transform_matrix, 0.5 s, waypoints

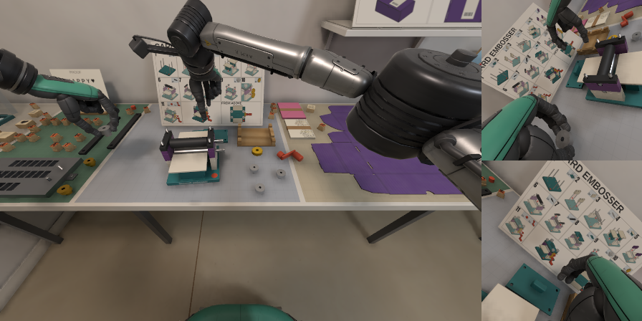R 642 107 149, -2 0 -100, 100 9 -2, 64, tips 15 9 124, 24 86 125, 6 89 125, -10 40 66, -22 39 60. L 539 344 151, -1 0 -100, -80 60 1, 19, tips 15 -29 124, 24 -61 125, 6 -63 125, -10 -43 56, -22 -42 51. Base. Head 0 32. Camera 198 0 388, 69 0 -72, 0 -100 0
right matrix: -0.086 0.996 -0.021 0.642 0.996 0.086 -0.002 0.107 -0.001 -0.021 -1.000 0.149; gripper: 0.064; thumb: 0.015 0.009 0.124; index: 0.024 0.086 0.125; middle: 0.006 0.089 0.125; ring: -0.010 0.040 0.066; little: -0.022 0.039 0.060
left matrix: -0.602 -0.799 -0.007 0.539 -0.799 0.602 0.000 0.344 0.004 0.005 -1.000 0.151; gripper: 0.019; thumb: 0.015 -0.029 0.124; index: 0.024 -0.061 0.125; middle: 0.006 -0.063 0.125; ring: -0.010 -0.043 0.056; little: -0.022 -0.042 0.051
base: 0.000 0.000 0.000
head: -0.001 0.553

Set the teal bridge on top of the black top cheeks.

right matrix: -0.073 0.997 -0.009 0.691 0.997 0.073 0.003 0.122 0.004 -0.009 -1.000 0.078; gripper: 0.036; thumb: 0.015 0.022 0.124; index: 0.024 0.071 0.125; middle: 0.006 0.074 0.125; little: -0.021 0.039 0.060
left matrix: -0.593 -0.805 -0.007 0.538 -0.805 0.593 -0.006 0.343 0.009 0.002 -1.000 0.151; gripper: 0.004; thumb: 0.016 -0.045 0.119; index: 0.022 -0.055 0.123; middle: 0.006 -0.053 0.120; little: -0.021 -0.042 0.051
head: 0.001 0.553
